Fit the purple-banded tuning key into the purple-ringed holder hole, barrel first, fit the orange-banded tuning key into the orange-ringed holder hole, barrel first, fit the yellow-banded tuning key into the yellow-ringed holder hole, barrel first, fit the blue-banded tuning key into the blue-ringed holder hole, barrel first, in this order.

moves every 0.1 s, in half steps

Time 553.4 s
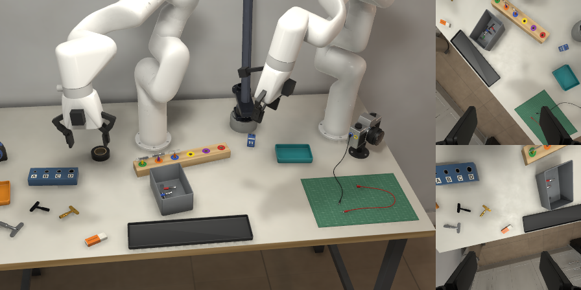C538 R419762577511599488599489497089e471689672 L539747600483598496550512586089e612687690

hold
R501500498499496502500 L493500502500498500500
R499500498501490504500 L482502505502496501500
R499500496502482509500 L461506512502492501500
R498500491502472513500 L443512517504488501500
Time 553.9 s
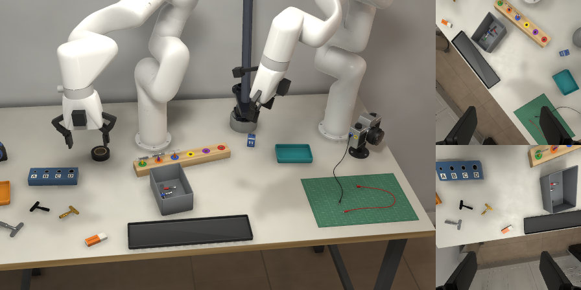C538 R419762576507599490600493506089e471689672 L534748602483598496546512588089e611687689

R500500487501466517500 L429516521504486501500
R497502489501464519500 L429522521504484501460
R497502489501464519500 L431526521503484503460
R497500489499464518500 L433530524505484504460
R497500489497464518500 L435532523503484503500
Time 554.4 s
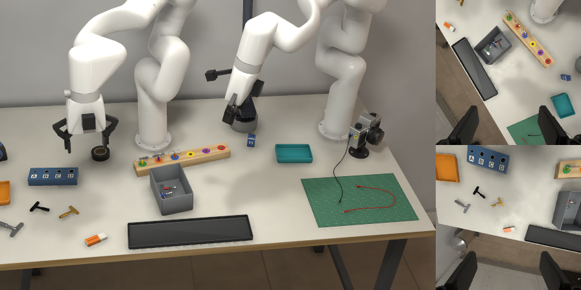C538 R419763573494599490592509538089e471689673 L516754607481598498533508594082e605689684

R498500487494464519460 L434536525503486503460
R498500487494464519460 L437540523503488503460
R497502489495464517460 L442540520503486503460
R498500487493464517500 L440544526503488503500
R497500489491464516460 L440544526503488503500
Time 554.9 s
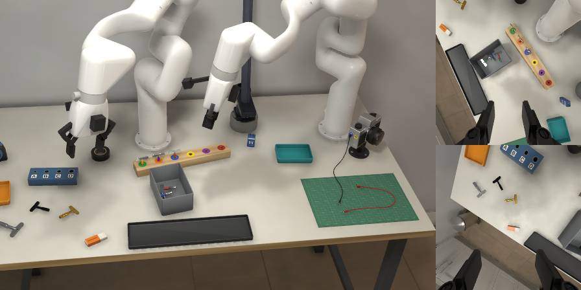C538 R418763569483597482572525564075e473690676 L500765614480598499522506597038e598691679

R500498485489464516460 L443548523503488503500
R498500487489464516460 L445548525501488502500
R498502487487464515500 L449550525501488502500
R500500487486464513500 L448552527501488502500
R500500487486464513500 L449552525503488503500
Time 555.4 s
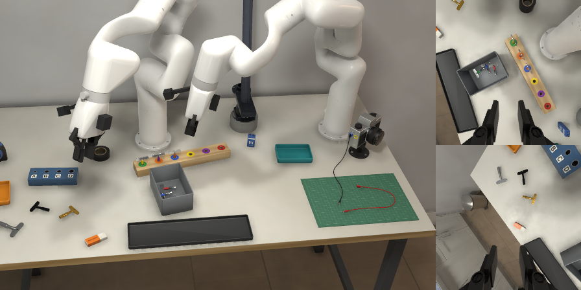C538 R418763566480592466544540580031e474691681 L486778620478598499511503599030e590695675

R498498487486464513500 L450552527503488503500
R498502487485464510500 L453552524501488504500
R498500487483464508500 L453554524501490504500
R500502485483464508500 L453558526501490502500
R500502485483464508500 L453558526501490502500
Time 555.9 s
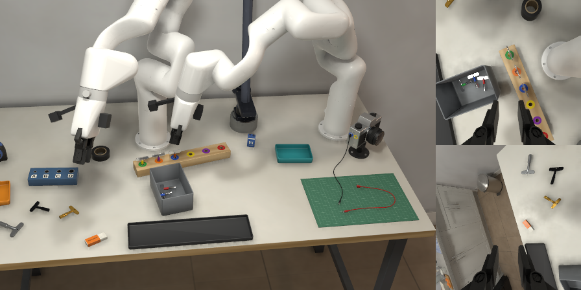C538 R417763562486584448513554583031e469690686 L474792627477597499501501600030e580700671

R501502488483464508500 L455554526501490504500
R500498487482464505500 L457556525501490504500
R502498486480464505500 L465548521501492502500
R500500487480464503500 L475534515501494502500
R501502488483464501500 L486516506
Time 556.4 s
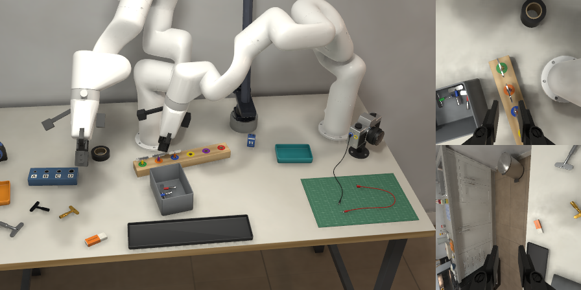C538 R417763559502574433484566573031e457690689 L465803632474597498493500600030e572707670

R500498487481464501500 L495508503
R503498488483468501500
R500500492487478500500
R502498494494488500500e491500495 L500500500
Re501500496
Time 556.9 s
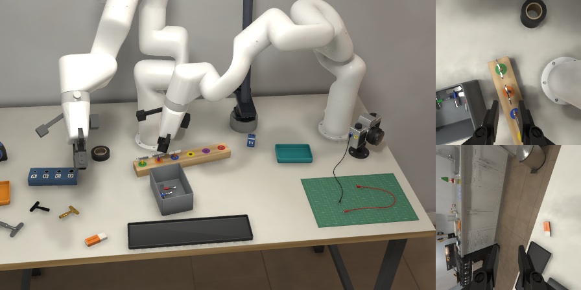C538 R418763557516567427470573561031e448690689 L464804633474597498493500600030e571707670

hold
R498500501500500500500
hold
hold
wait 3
L498514499500498500496e491506504
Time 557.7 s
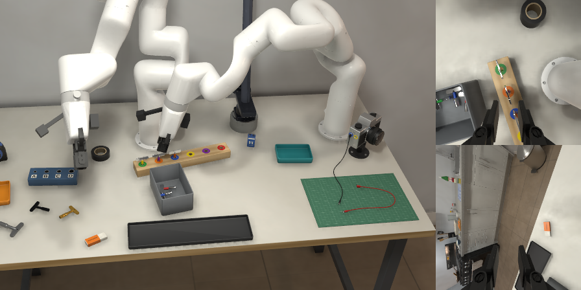C538 R418763557516567427470573561031e448690689 L464804633474597498494500600030e571707670

L494530498e485512502
L494540500
L492532498500500500500
L492522500
L496516501
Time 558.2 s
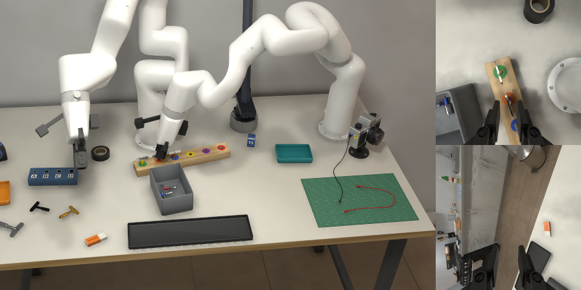C538 R418763557516567427470573561031e448690689 L463812632475597498493500600026e568711669

L496506501
hold
L500500500
L502502501500500500474
hold
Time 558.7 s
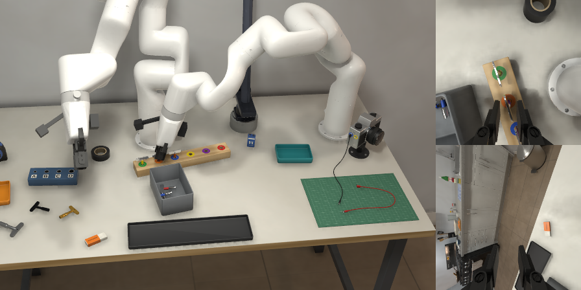C538 R418763557516567427470573561031e448690689 L462813633474597498493500600026e567712669

hold
hold
hold
hold
hold
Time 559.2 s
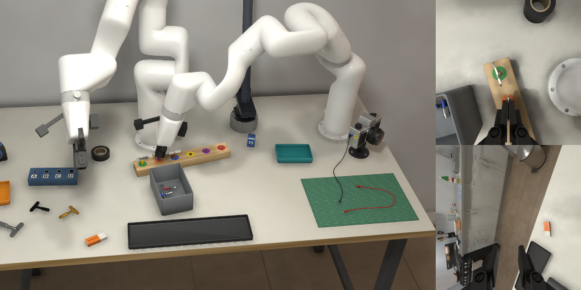C538 R418763557516567427470573561031e448690689 L462812633474597498493500600003e567711669

hold
hold
hold
L500494500
L500484500
L500466500
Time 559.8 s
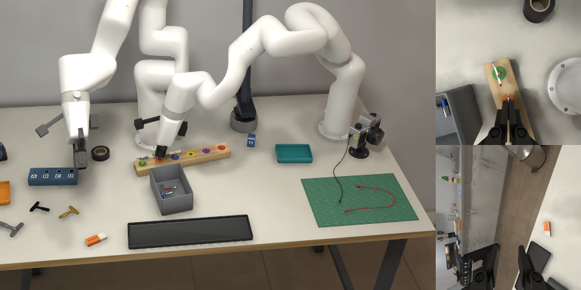C538 R418763557516567427470573561031e448690689 L462811633474597498493500600002e568711669

L500452500
L508442502
L522440509
L554456522
L582480534
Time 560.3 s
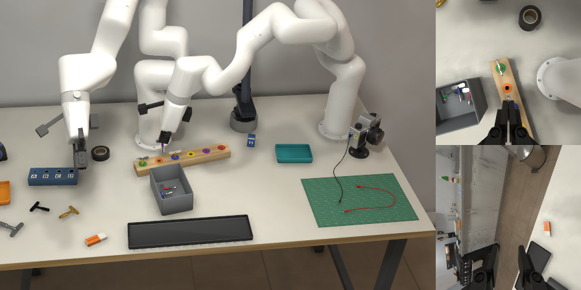C538 R418763557516567427470573561031e448690689 L468798635474597498493500600002e575703673

L598496541
L600498542
L604500543
L601508540
L578520531
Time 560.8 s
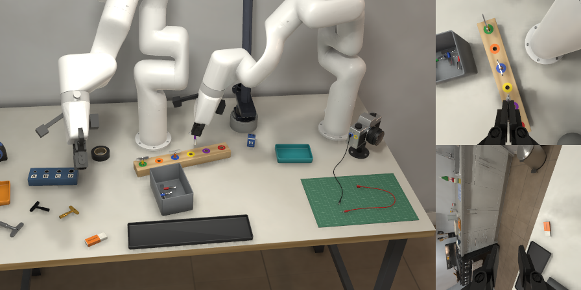C538 R418763557516567427470573561031e448690689 L493798645474596498493500600002e594691683

L552536522
L526542510
L507536504
L501524502
hold
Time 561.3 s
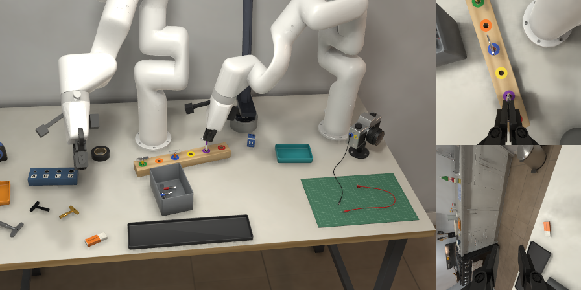C538 R418763557516567427470573561031e448690689 L501806648475597498493500600002e595691683

hold
R500500500
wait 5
L500502500
L500506500
L500510500
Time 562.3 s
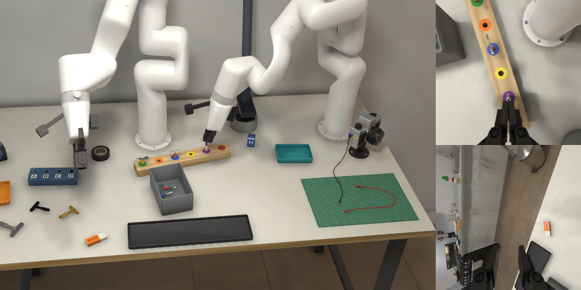C538 R418763557516567427470573561031e448690689 L501807648474597498493500600002e595691683

L500514500
L500520500
L502528501
L502524501
L499514502
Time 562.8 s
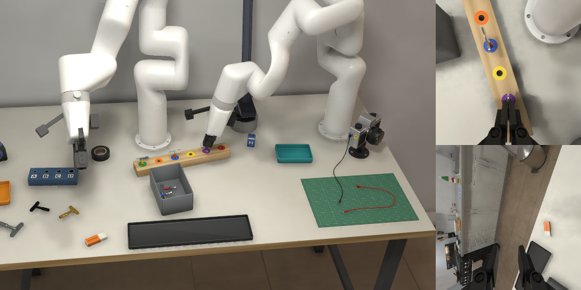C538 R418763557516567427470573561031e448690689 L501812648474597498493500600002e592692681

hold
L500502500
hold
hold
L500502500500500500510
hold
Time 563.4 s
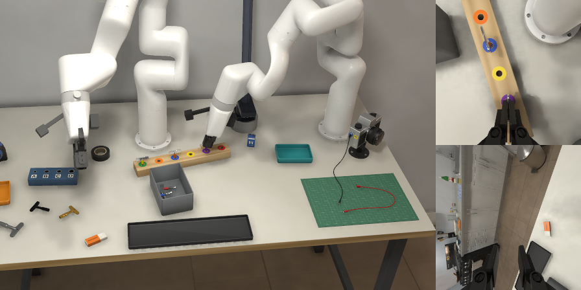C538 R418763557516567427470573561031e448690689 L501812648474597498493500600002e591692681

hold
hold
hold
hold
hold
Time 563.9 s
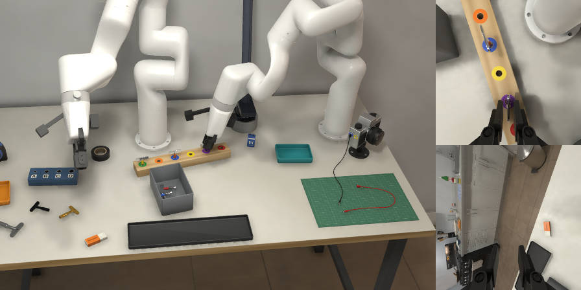C538 R418763557516567427470573561031e448690689 L501813648474597498493500600016e591693681

hold
L506484500500500500514
L508468500
L498456493
L483458489
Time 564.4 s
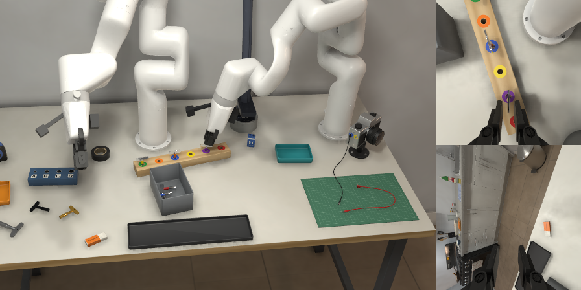C538 R418763557516567427470573561031e448690689 L501807648474597498493500600021e595691683

L451470475
L426486468
L417500463e437532467
L415498463
L435500475
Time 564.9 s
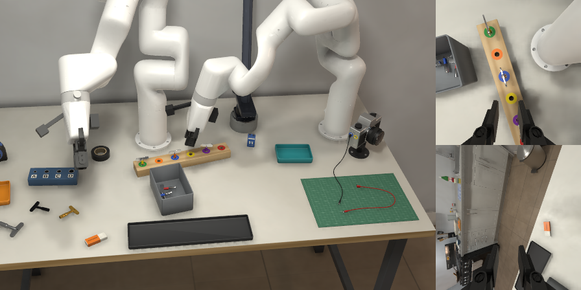C538 R418763557516567427470573561031e448690689 L484803640474597499493500600030e584696677

L459502484
L479498492
hold
L501500498
hold
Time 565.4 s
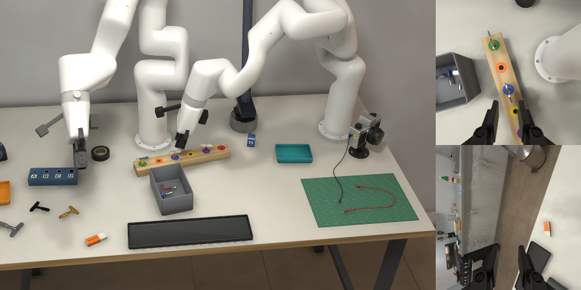C538 R418763557516567427470573561031e448690689 L478803638474597498493500600030e580699675

hold
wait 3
L499502502500496500490
L498506501500490500500
L495514503500480500500
L494518500500472500500
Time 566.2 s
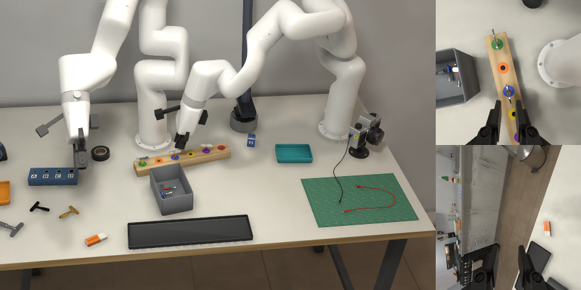C538 R418763557516567427470573561031e448690689 L478805638475597496483500599020e579699676

L493520502500470500500
L491520502500470500500
L492526500500478500500
L492526500500486500500
L494520498
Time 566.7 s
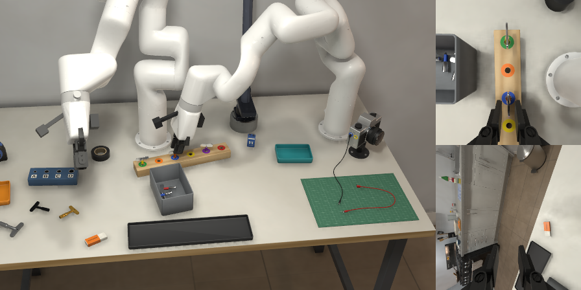C538 R418763557516567427470573561031e448690689 L476811638476597491464499593020e575702677

L494514498
L496506499
hold
hold
L500500500500500500480
hold
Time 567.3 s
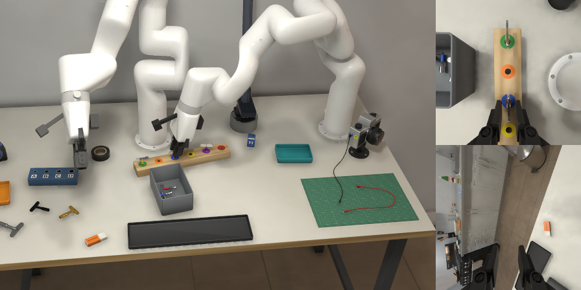C538 R418763557516567427470573561031e448690689 L475813638476597491464500593020e574703676

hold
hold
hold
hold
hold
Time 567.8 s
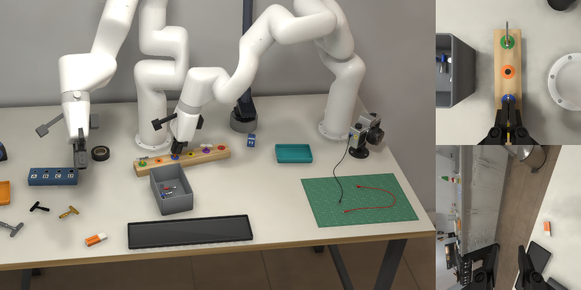C538 R418763557516567427470573561031e448690689 L475812638476597491464500593003e574703676

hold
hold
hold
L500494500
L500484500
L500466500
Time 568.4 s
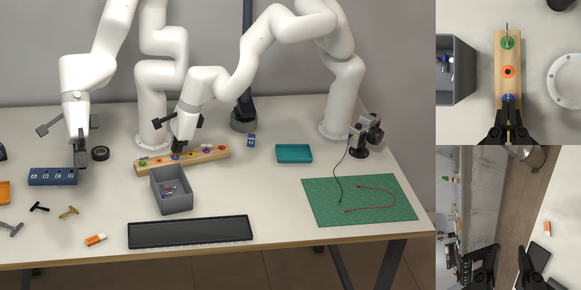C538 R418763557516567427470573561031e448690689 L475811638476597491464500593004e574702677

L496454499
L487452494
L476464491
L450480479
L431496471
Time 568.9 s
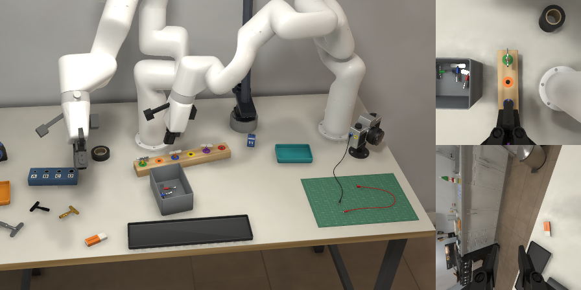C538 R418763557516567427470573561031e448690689 L467801635476597491464500593000e574702677

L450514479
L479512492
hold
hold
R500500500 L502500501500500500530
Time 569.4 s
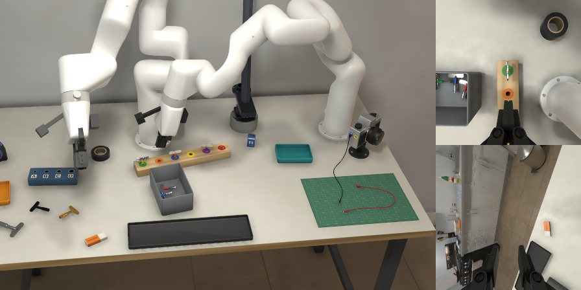C538 R418763557516567427470573561031e448690689 L463803633476597491464500593000e569707674

L513500506
L526500510
L548502520
L565504525
L558502523
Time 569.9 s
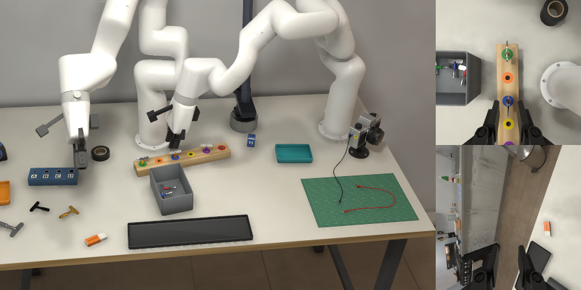C538 R418763557516567427470573561031e448690689 L474804638476597491464500593030e575702677

L543502517
L521500508500500500500
hold
L500500500
hold
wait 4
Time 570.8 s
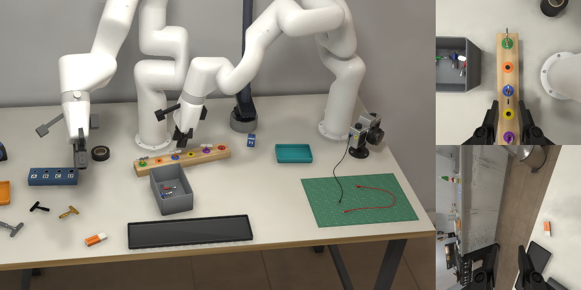C538 R418763557516567427470573561031e448690689 L478804639476597491464500593030e579699678

L496514499498500499490
L493530496
L492540498
L492534493499500502500
L492524498
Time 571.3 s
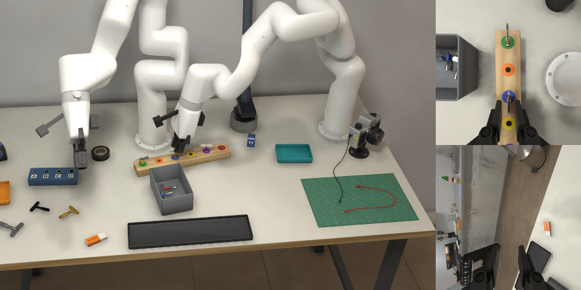C538 R418763557516567427470573561031e448690689 L476810638476597490464500593020e575702677

L496518499
L496506499
hold
hold
L500500500500500500480
hold
